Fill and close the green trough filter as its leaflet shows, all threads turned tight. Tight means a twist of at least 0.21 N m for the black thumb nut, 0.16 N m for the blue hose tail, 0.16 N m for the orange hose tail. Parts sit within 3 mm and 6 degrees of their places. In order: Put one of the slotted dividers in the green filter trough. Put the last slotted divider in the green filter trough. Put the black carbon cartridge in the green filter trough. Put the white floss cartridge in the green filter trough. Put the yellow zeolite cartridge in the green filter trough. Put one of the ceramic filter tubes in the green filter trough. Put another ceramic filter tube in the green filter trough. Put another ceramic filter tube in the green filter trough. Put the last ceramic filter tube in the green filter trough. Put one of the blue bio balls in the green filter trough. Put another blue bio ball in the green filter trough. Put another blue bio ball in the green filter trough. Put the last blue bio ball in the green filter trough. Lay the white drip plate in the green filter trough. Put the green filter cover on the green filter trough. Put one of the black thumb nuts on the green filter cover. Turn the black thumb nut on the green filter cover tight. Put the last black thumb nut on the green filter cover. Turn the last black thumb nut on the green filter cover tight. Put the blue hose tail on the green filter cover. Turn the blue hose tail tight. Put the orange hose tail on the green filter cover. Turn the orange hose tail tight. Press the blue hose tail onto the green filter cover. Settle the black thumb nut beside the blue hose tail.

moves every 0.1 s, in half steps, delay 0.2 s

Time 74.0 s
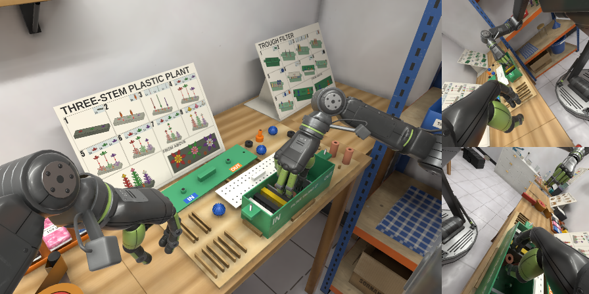C537 R543633384498600498428497431033t515523625i524571625m506571625r490541559l478540554e627608385 L474604320500600500427500432019t515470624i524436626m506435626r490460566l479461560e449562232

R504494502500504500500r500500502l500500502
R516478513500520500500r500500502l501499502
R531464526500540500500r500500502l501499502
R549464540500564500500
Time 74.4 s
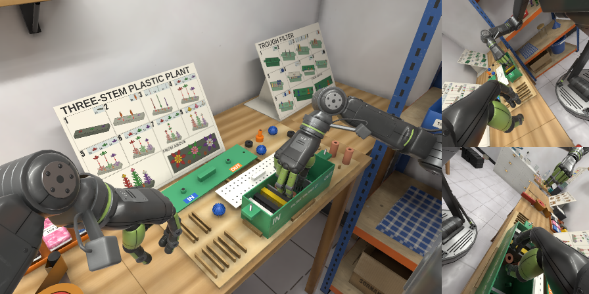C537 R544632384498600498426497433033t515523625i524571625m506570625r490541564l478540558e628608385 L474604320500600500427500432019t515470624i524436626m506435626r490460566l479461560e449562232

R560472553501580498500r500500501e591466474
R564476557501586498500e590462469
R564480557500586500500e582462467
R563480557500584500500e568468466
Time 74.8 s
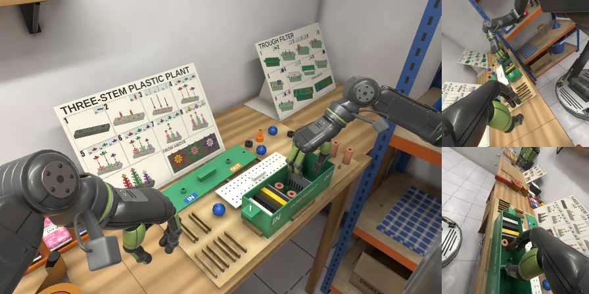C537 R554626394499600499403498477032t515523625i524571625m506570625r490540566l479539559e643602382 L474604320500600500427501432019t515470624i524436626m506435626r490460566l479461560e449562232

R563480557499584497500e549482468
R564480557499586497500e530498470
R564480557501588498500e515508476
R564480557501588498500
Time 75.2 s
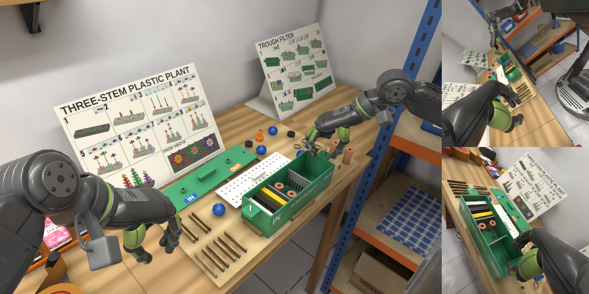C537 R568622407499600499408499539032t515523625i524571625m506570625r490540566l479539559e658595375 L474604320500600500427500432019t515470624i524436626m506435626r490460566l479461560e449562232

R564480557499586497500
R564482557499586497500
R564486557499586497500
R564514555499584497500
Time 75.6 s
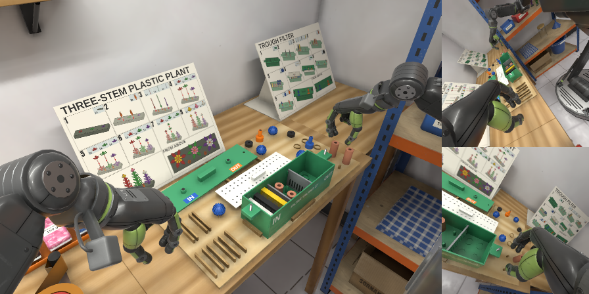C537 R581618420499600499450500587032t515523625i524571625m506570625r490540566l479539559e660597371 L474604320500600500427500432019t515470624i524436626m506435626r490460566l479461560e449562232

R559546550499576497500
R540568531501552498500
R518570512501526498500
R506548501
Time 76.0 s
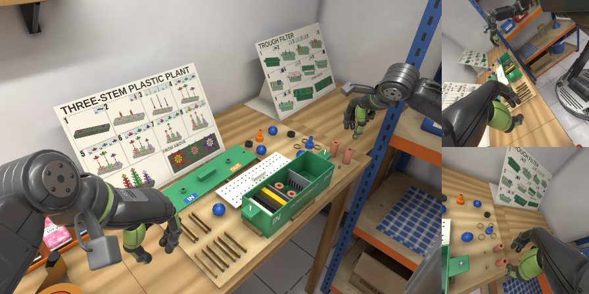C537 R594623432499600499505501600032t515523625i524571625m506570625r490540566l479539559e658598373 L474604321500600500427500432019t515470624i524436626m506435626r490460566l479461560e449562232

hold
R500502496
hold
R499502497
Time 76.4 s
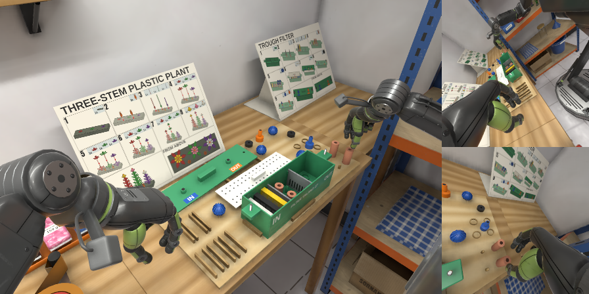C537 R595631433500600499512501599032t515523625i524571625m506570625r490540566l479539559e657602370 L474604320500600500427500432019t515470624i524436626m506435626r490460566l479461560e449562232

R501518498
R501536498
R500540496
R499530497
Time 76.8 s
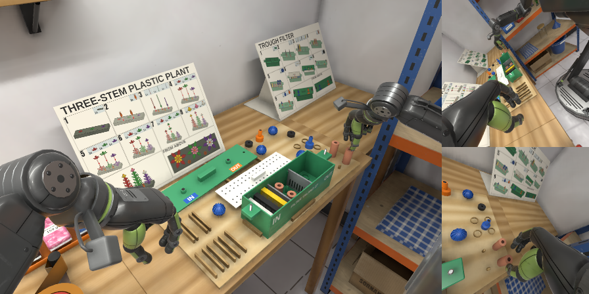C537 R595634432500600499511501599032t515523625i524571625m506570625r490540566l479539559e657603370 L474604320500600500427500432019t515470624i524436626m506435626r490460566l479461560e449562232

R501516498
hold
hold
hold
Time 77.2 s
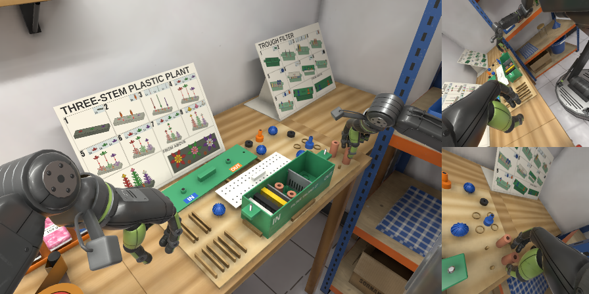C537 R595640432500600499511501599032t515523625i524571625m506570625r490540566l479539559e656605367 L474604320500600500427500432019t515470624i524436626m506435626r490460566l479461560e449562232

Rt500506500i500495500m500495500
hold
Rt500506500i500495500m500495500
Rt500505500i500495500m500495500
Rt500505500i500495500m500495500
Rt500505500i500495500m500495500
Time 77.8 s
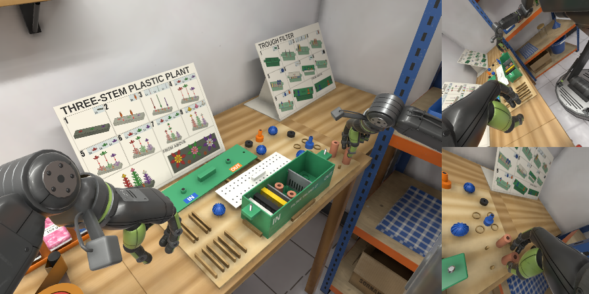C537 R595640432500600499511501599022t515529625i524566625m506566625r490540566l479539559e656605367 L474604320500600500427500432019t515470624i524436626m506435626r490460566l479461560e449562232

Rt500500499i500495500m500500499
Ri500495500m500500499
Ri500494500
Rt500508498i499499499m500496499
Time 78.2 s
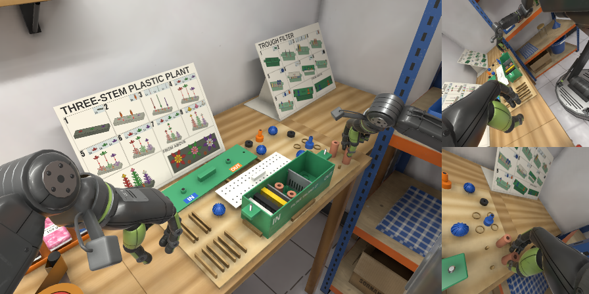C537 R595640432500600499511501599016t515531625i524560626m506563626r490540566l479539559e656605367 L474604320500600500427500432019t515470624i524436626m506435626r490460566l479461560e449562232

Rt501513498i499499499m500495499r500500497l500501498
Rt501509498i499501499m500497499l501500497
R501482498t500508499i499498499m500496499r500500497l501500497
R501456498t500508498i499496498m500494498r500500497l501500498e503480515
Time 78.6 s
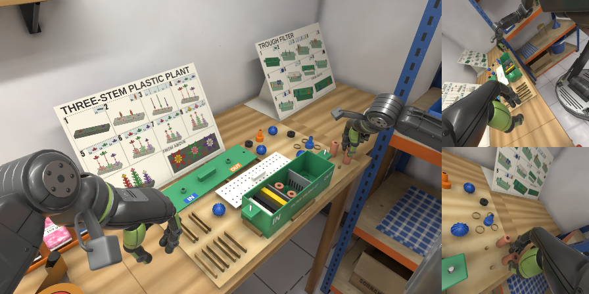C537 R595640432500600499511501599014t515532624i524559626m506563625r490540566l479539559e656605367 L474604320500600500427500432019t515470624i524436626m506435626r490460566l479461560e449562232

R498422499500498500500r500500497l500500498e504468527
R496392498500496500500t500509498r500500497l500500498e500458538
R484388487500478500500t500509497r500500497l500500498
R464408474500450500500t500510497m500494497l500501498
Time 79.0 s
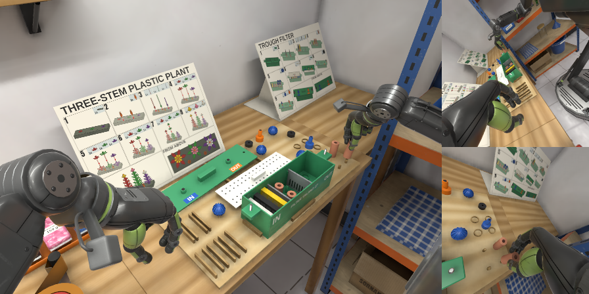C537 R595632432500600499511501599014t515532625i524559625m506563626r490540561l479539556e657602370 L474604321500600500427500432019t515470624i524436626m506435626r490460566l479461560e449562232

R447438463498430499500t501511497i499496499m500493497r500501497l500501498
R443466458497422501500t501512497i499495499m500492497l500501498
R441484457499418502500
R439492458499416502500r499501499l500501499
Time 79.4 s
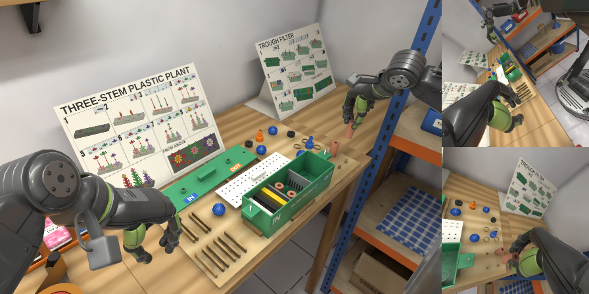C537 R588613428501600499479501598014t516532625i524559625m506563625r490540558l479540553e658594376 L474604320500600500427500432019t515470624i524436626m506435626r490460566l479461560e449562232

R439492458499418502500
R440492459499418502500
R440492459498418504500t500512496r500501499l500501499
R440492459498418504500e462498532
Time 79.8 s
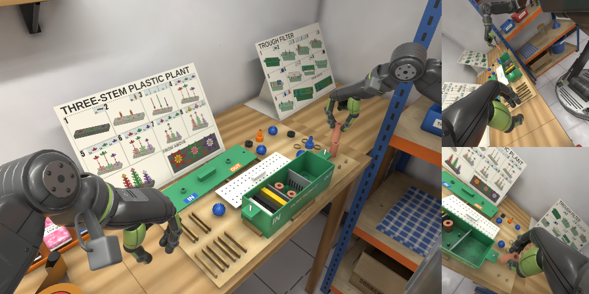C537 R575610419501600499427502568013t516532625i523559625m507563625r490542557l478541551e657591378 L474604320500600500427500432019t515470624i524436626m506435626r490460566l479461560e449562232

R441492457499418502500e444514536
R441492457499418502500e425524539
R439494458499418502500
R439494458499416502500
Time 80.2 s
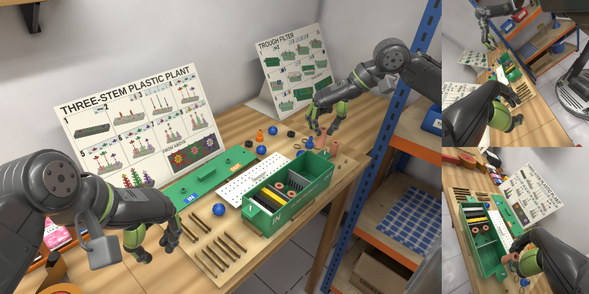C537 R563608410501600499401501514013t516533624i523559625m507563626r490542556l478542551e650590384 L474604320500600500427500432019t515470624i524436626m506435626r490460566l479461560e449562232

R443512458499420502500
R448546461499426502500
R462568470500442500500
R480572482500468500500
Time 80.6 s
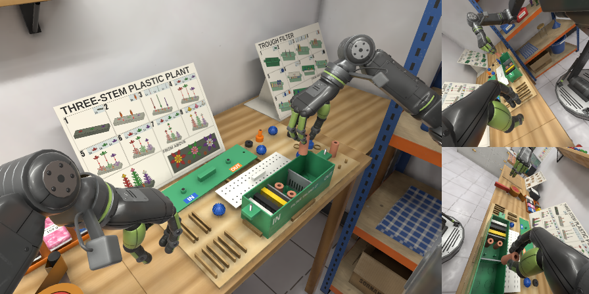C537 R550609401501600499411500454013t516533624i523559625m507563626r490542556l478542551e630595392 L474604321500600500427500432019t515470624i524436626m506435626r490460566l479461560e449562232

R495556493
R502526496499498502500
hold
hold
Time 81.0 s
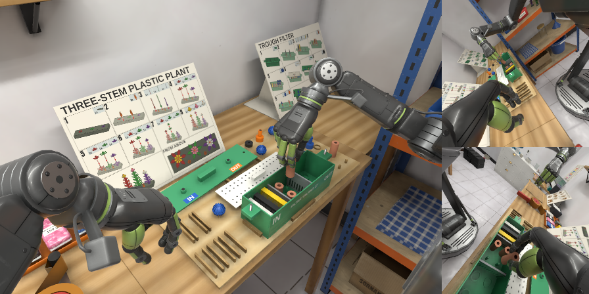C537 R544623397501600499427500431013t516533624i523559625m507563626r490542556l478542551e623602391 L474604320500600500427500432019t515470624i524436626m506435626r490460566l479461560e449562232

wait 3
R503498499
Ri500496499m499491496r500501500
hold
hold
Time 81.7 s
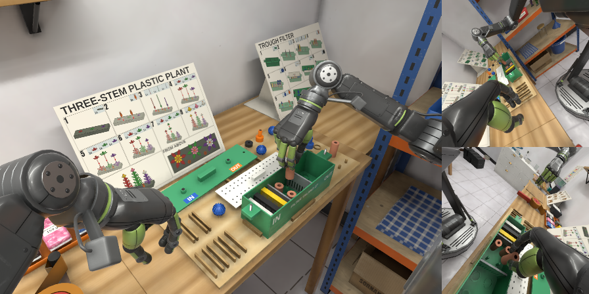C537 R544624397501600498428499431013t516533624i523559625m507563626r490542556l478542551e623602390 L474604320500600500427500432019t515470624i524436626m506435626r490460566l479461560e449562232

R502520501504500500500
R502542501507500499500
R503548499
R503538499502500501500
